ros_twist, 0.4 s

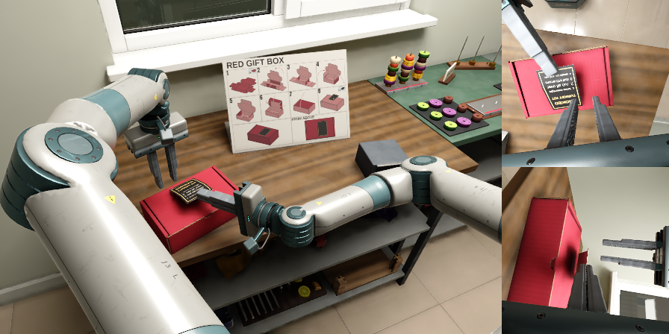R 706 122 117, 85 50 -17, 17 4 98, 0. L 767 191 153, 4 1 -100, -17 99 0, 28. Base. Camera 116 296 751, 66 -35 -67, -47 -88 0

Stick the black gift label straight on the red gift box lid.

right_twist: {linear: {x: -0.009, y: -0.004, z: -0.035}, angular: {x: -0.01, y: 0.05, z: 0.00}}
right_gripper: {position: 0.000}
left_twist: {linear: {x: 0.050, y: -0.084, z: -0.081}, angular: {x: 0.00, y: 0.00, z: 0.00}}
left_gripper: {position: 0.028}
cmd_vel: {linear: {x: 0.000, y: 0.000}, angular: {z: 0.000}}
